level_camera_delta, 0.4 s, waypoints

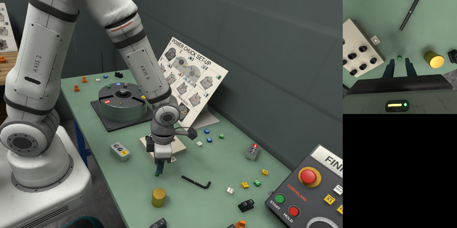R 28 566 503, 0 100 0, 13 0 -99, 29. Base. Camera 1474, 7 58 81, 99 -12 0

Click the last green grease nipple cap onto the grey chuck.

R497533501500500500500
